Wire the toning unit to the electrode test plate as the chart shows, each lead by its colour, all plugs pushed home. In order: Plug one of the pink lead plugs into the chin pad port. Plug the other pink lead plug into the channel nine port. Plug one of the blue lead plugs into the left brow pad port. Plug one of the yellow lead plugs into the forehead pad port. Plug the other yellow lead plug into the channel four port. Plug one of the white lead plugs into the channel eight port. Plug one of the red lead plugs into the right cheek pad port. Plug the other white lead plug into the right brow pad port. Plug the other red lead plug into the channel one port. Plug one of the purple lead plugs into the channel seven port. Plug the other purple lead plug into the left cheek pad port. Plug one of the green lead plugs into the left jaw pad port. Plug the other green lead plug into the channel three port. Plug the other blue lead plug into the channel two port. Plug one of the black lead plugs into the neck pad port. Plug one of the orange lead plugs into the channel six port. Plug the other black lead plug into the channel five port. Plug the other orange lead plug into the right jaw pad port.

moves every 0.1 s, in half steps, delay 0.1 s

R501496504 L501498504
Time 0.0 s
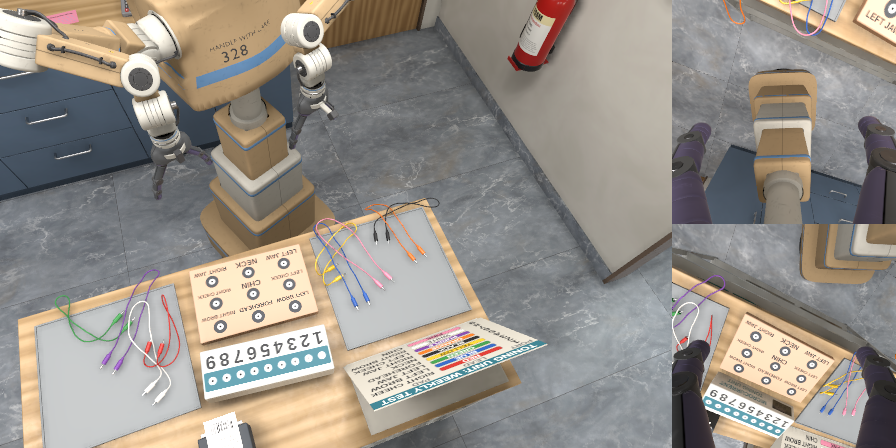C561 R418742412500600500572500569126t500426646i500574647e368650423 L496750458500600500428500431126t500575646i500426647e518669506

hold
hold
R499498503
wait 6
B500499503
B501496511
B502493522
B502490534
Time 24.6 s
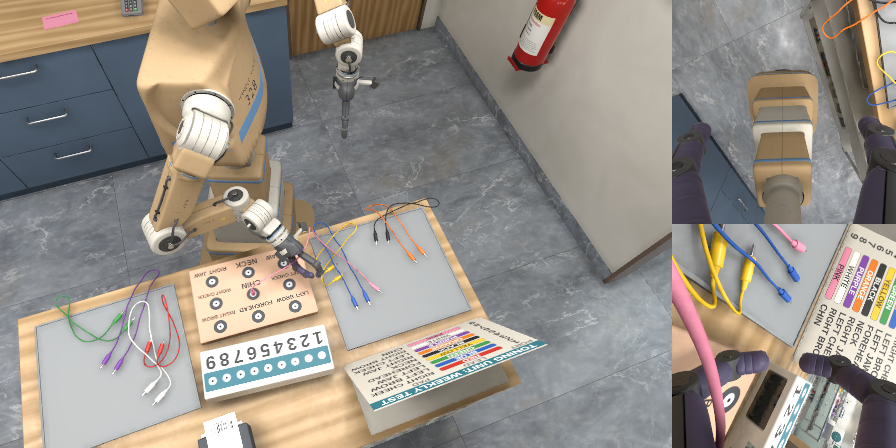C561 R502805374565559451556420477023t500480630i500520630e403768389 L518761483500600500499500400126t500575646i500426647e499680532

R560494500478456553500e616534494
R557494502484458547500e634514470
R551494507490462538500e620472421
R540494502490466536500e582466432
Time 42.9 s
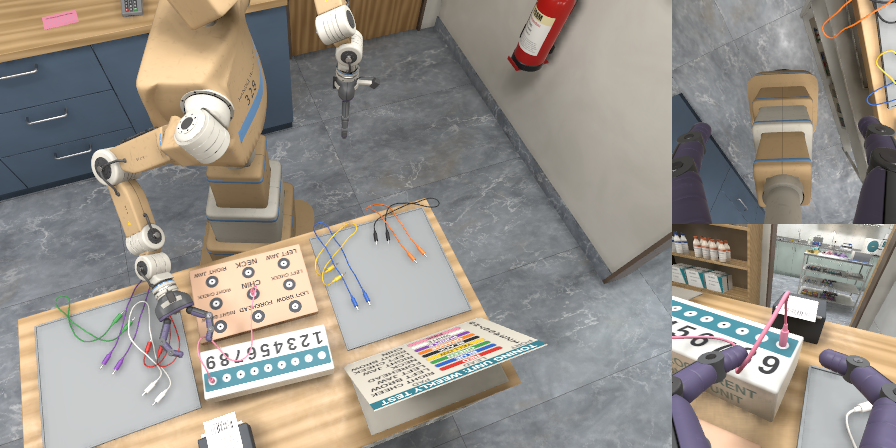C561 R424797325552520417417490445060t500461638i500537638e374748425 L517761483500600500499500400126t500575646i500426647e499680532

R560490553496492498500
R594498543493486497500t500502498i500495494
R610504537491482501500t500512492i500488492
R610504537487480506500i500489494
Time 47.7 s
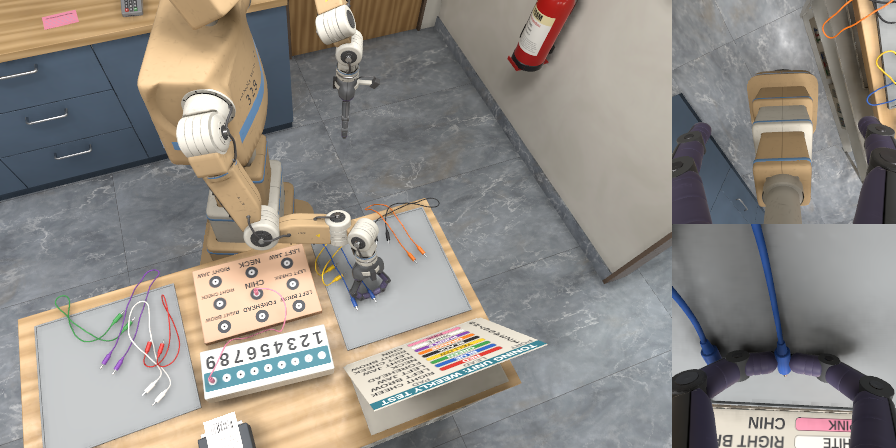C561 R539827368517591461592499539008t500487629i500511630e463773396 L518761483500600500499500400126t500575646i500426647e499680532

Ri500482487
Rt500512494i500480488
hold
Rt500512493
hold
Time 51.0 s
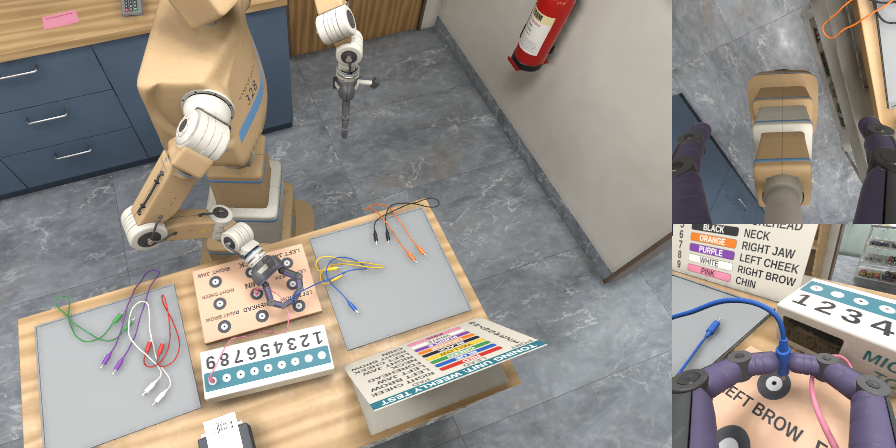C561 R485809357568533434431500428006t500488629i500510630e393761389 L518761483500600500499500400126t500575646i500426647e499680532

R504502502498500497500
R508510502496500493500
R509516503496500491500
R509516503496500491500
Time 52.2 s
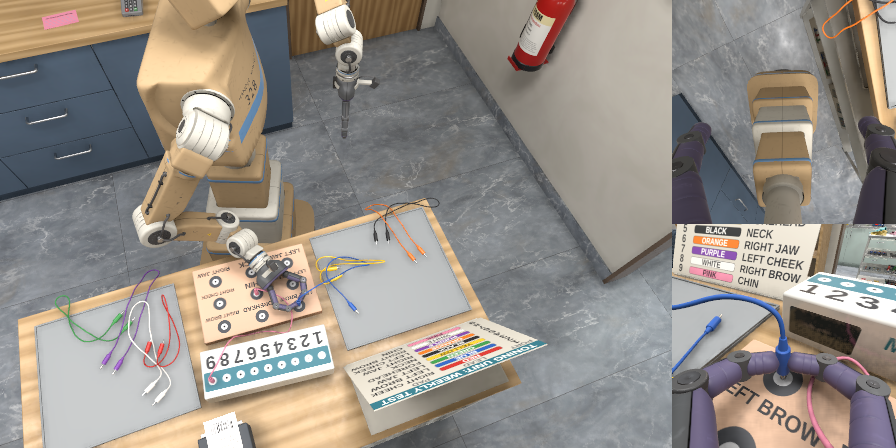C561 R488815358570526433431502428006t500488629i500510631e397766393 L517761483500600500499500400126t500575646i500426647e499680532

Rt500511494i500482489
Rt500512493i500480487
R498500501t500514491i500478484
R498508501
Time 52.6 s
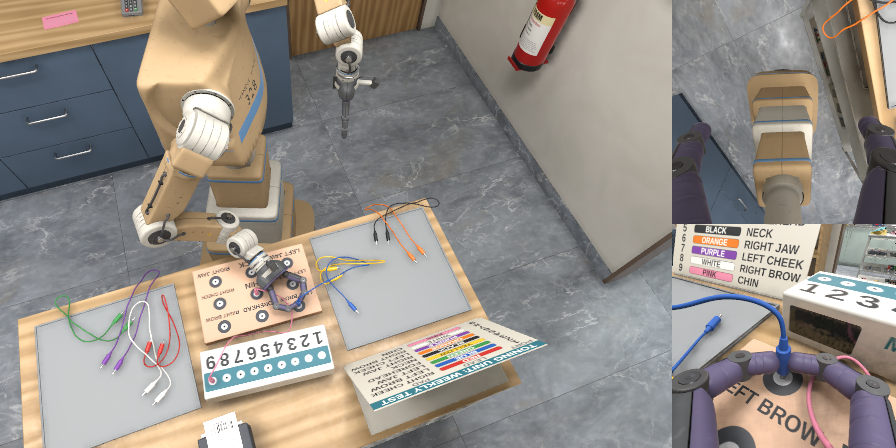C561 R488816357570526433431502428005t500488630i500510631e397766393 L517761483500600500499500400126t500575646i500426647e499680532

R498518501
R498520501
R497522502
hold
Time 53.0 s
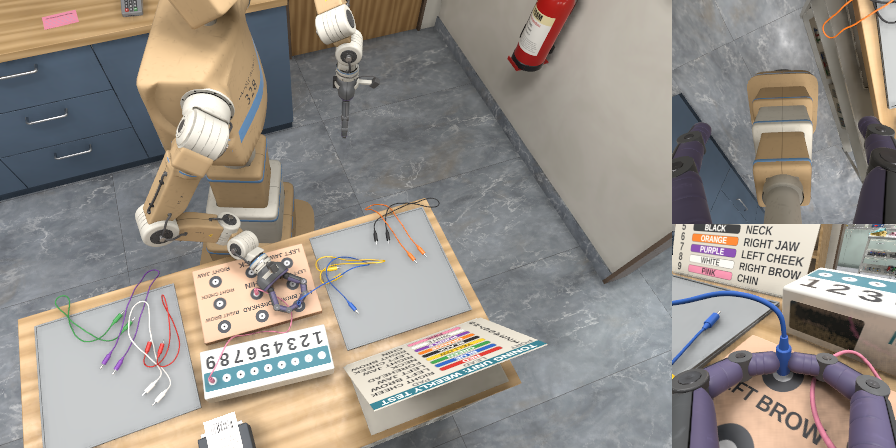C561 R488818357570526433431502428005t500489629i500510631e398767394 L517761483500600500499500400126t500575646i500426647e499680532

hold
R497504502
R497496502
R497494502
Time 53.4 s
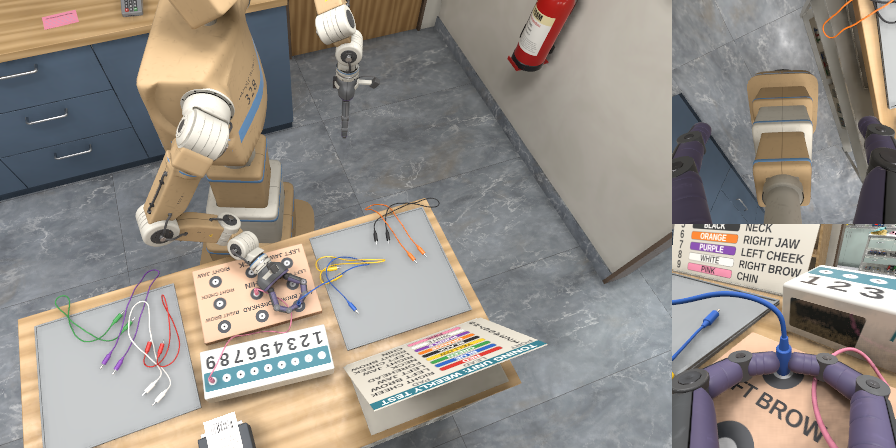C561 R488818357570526433431502428005t500489629i500510630e398767394 L518761483500600500499500400126t500575646i500426647e499680532

hold
hold
Rt500513492i500479486
R498498501t500507495i500488491
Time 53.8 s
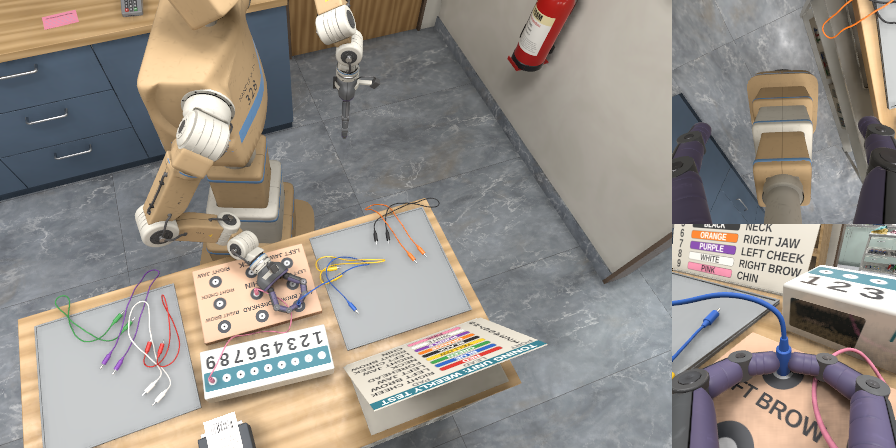C561 R488818357570527433431502428005t500489629i500510631e398767394 L518761483500600500499500400126t500575646i500426647e499680532

Rt500498500i500500498
Rt500493501i500507500
Rt500493501i500508500
Rt500494501i500508501
Rt500498500i500504500
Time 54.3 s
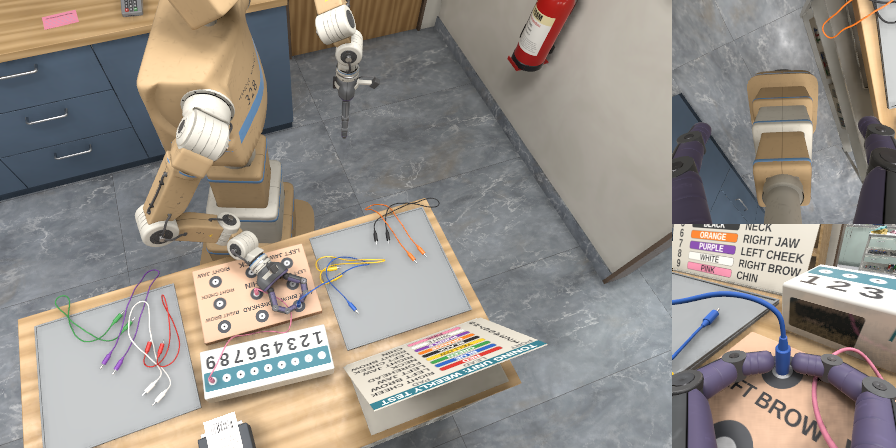C561 R488818357570527433431502428016t500483630i500515630e398767394 L517761483500600500499500400126t500575646i500426647e499680532

Ri500501500
hold
hold
hold
R486478515
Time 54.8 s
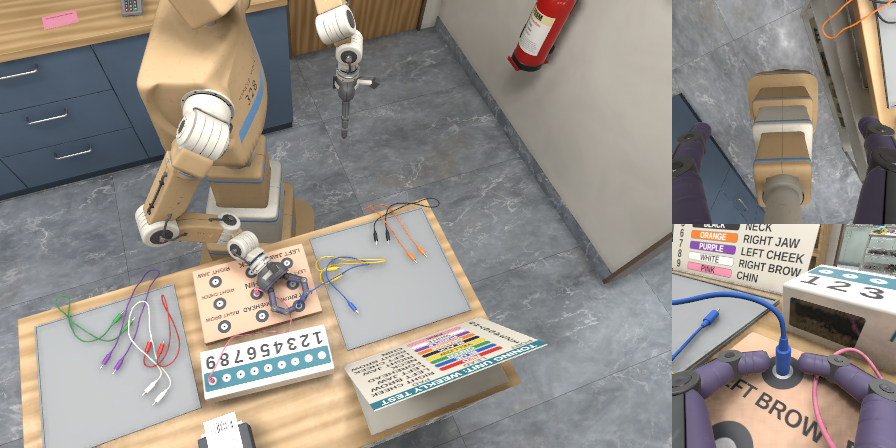C561 R488818357570527433431502428022t500481630i500519630e398767394 L518761483500600500499500400126t500575646i500426647e499680532

R472456526498500501500e473480496
R470440527491496508500
R479434522482490520500
R495442511465480538500
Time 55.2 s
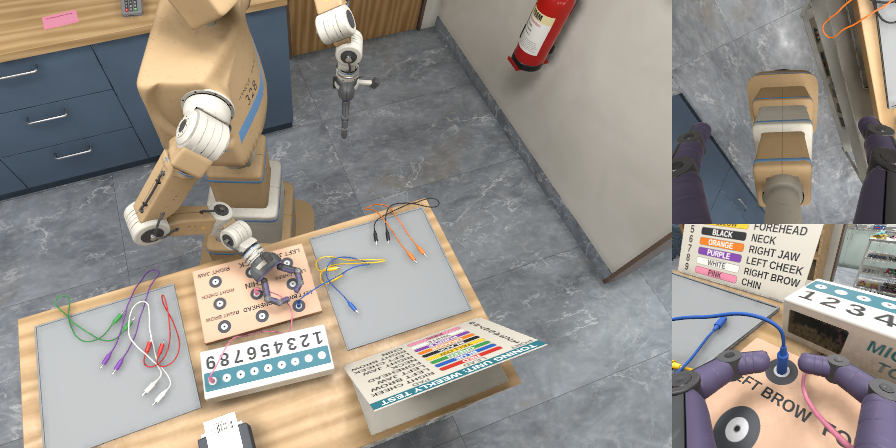C561 R483809362570528434432495427022t500481630i500519630e393763393 L517761483500600500499500400126t500575646i500426647e499680532

R512458504454472553500t500499500i500501500
R526472502448468559500
R533478502445466559500
R536482503445464559500
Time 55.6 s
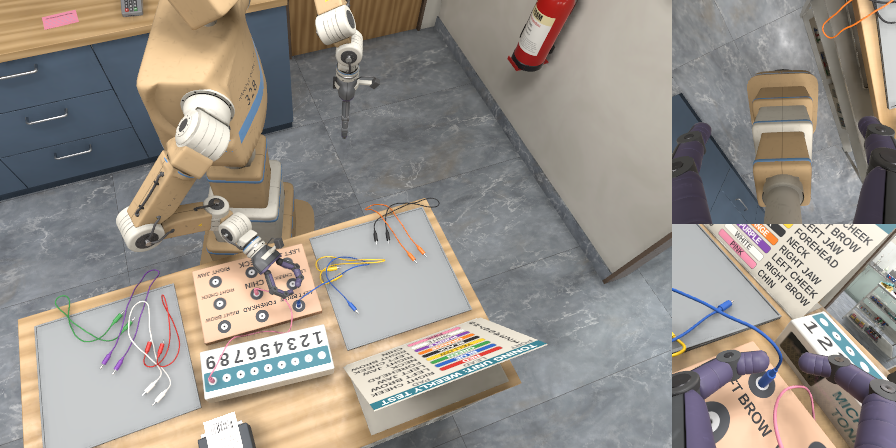C561 R487802363571534438460447425023t500480630i500519630e391759387 L518761483500600500499500400126t500575646i500426647e499680532

R535488505447462558500e531500464
R537490504446460556500
R537492501446458556500
R538494503446456556500
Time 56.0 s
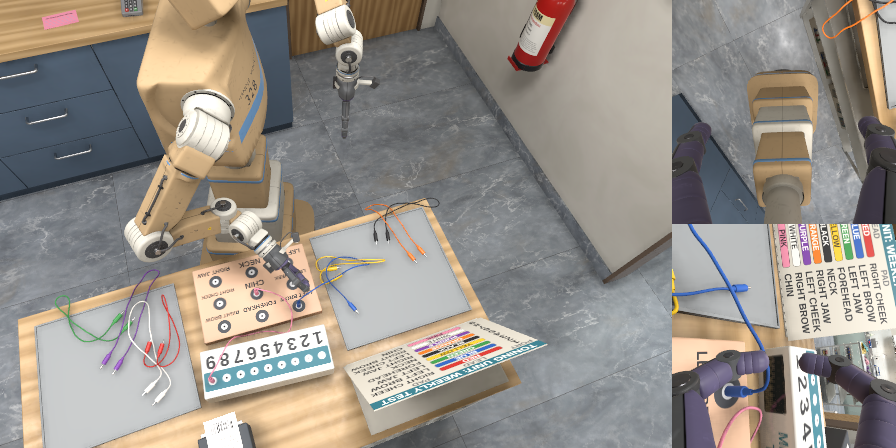C561 R495800363571541444510414450023t500480630i500520630e398759380 L518761483500600500499500400126t500575646i500426647e499680532

R537494504448456552500
R537494504449454549500
R537494504447452550500
R536496503449452549500
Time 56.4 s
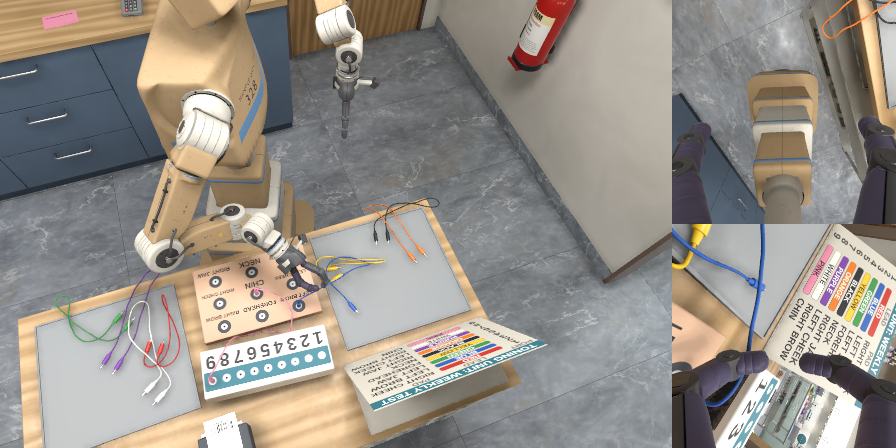C561 R504800363572549450555416497023t500480630i500520630e405758373 L518761483500600500499500400126t500575646i500426647e499680533

R537496504448450548500
R538494503447448546500e556462443
R537494504448448545500
R537496504448444545500
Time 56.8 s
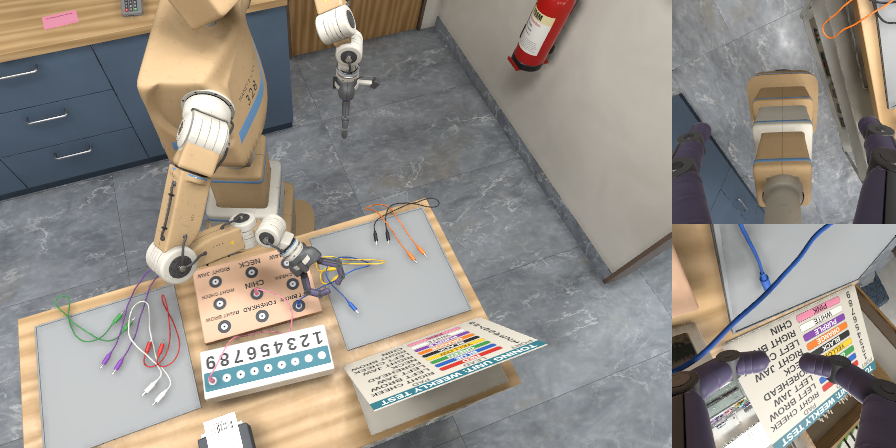C561 R513800363571556456571449550023t500480630i500520630e415754364 L518761483500600500499500400126t500575646i500426647e499680533

R536494507450444541500
R534496508450442541500
R534496508451442538500
R533496506451440538500
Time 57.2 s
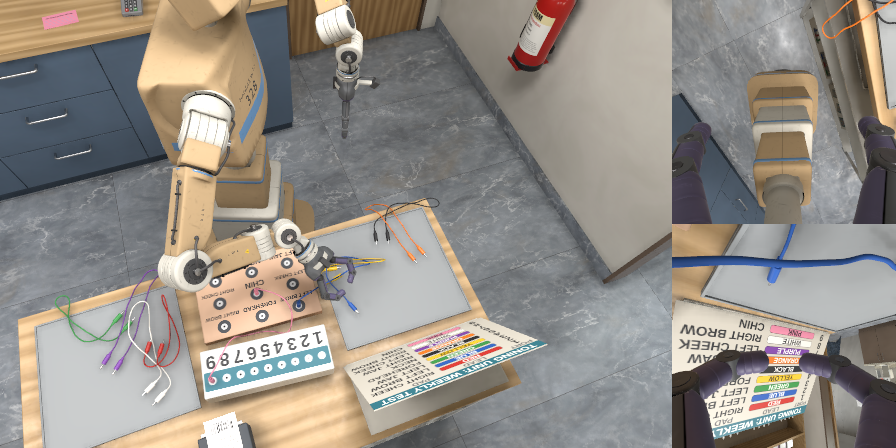C561 R522799364569562463549497587023t500480630i500520630e428740352 L518761483500600500499500400126t500575646i500426647e499680533

R532498505453438537500
R532500505451438535500
R534500504451436535500
R537498504453434534500
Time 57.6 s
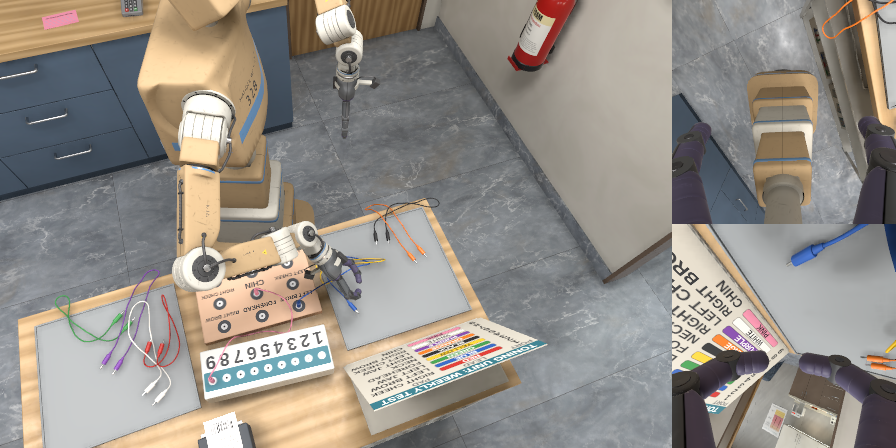C561 R530799364567567470501540592023t500480630i500520630e437733349 L518761483500600500499500400126t500575646i500426647e499680533

R537498504454434531500
R537498504454432529500
R537498504455432526500
R534500504454430524500
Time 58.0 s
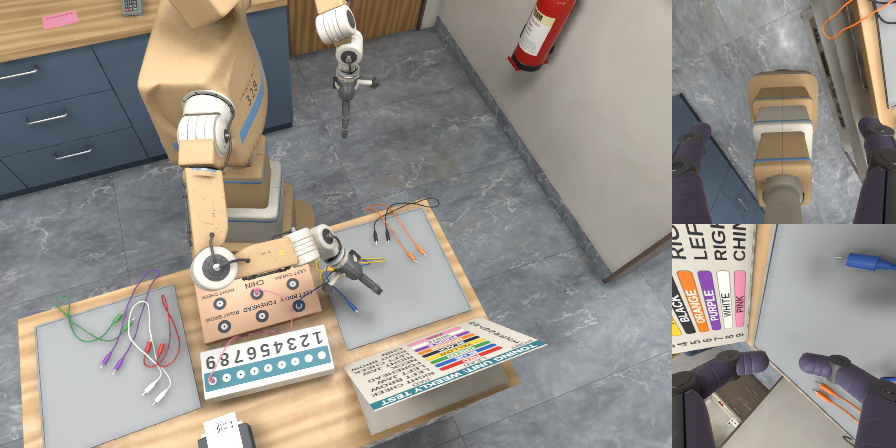C561 R539800365564573478450562560023t500480630i500520630e444735350 L518761483500600500499500400126t500575646i500426647e499680533

R536500503457432522500
R532508505467448515500
R525510505481468511500
R501492509504492509500
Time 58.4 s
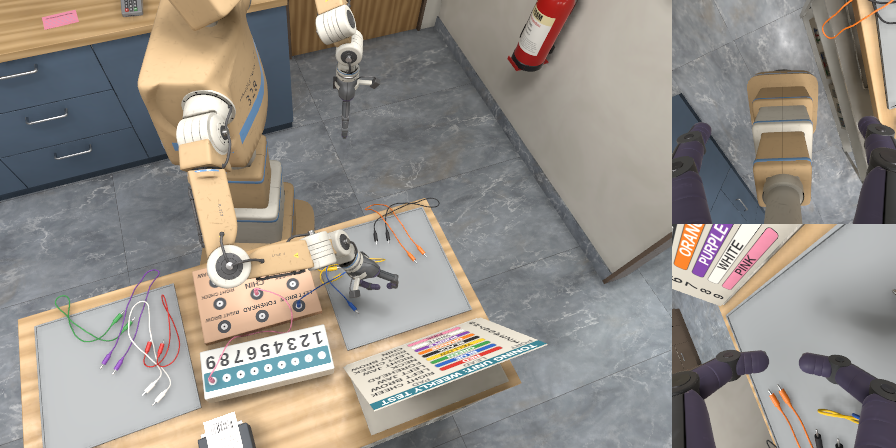C561 R546802365562577485424563513023t500480630i500520630e451737352 L518761483500600500499500400126t500575646i500426647e499680533

R475472517526516509500
R445474525542532515500
R421490537551542521500
R408504543553548529500
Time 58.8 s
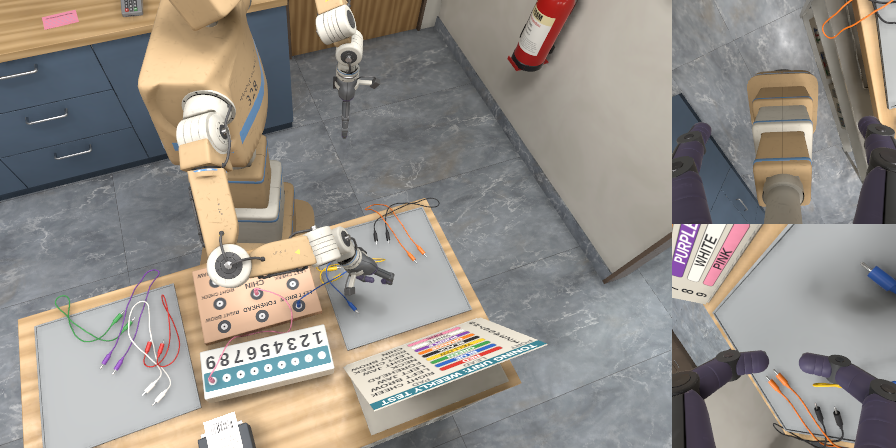C561 R539799369553585495422551535023t500480630i500520630e452735352 L518761483500600500499500400126t500575646i500426647e499680533

R403512546554552533500
R409518544550550534500
R423522535541544532500
R445530525528530524500
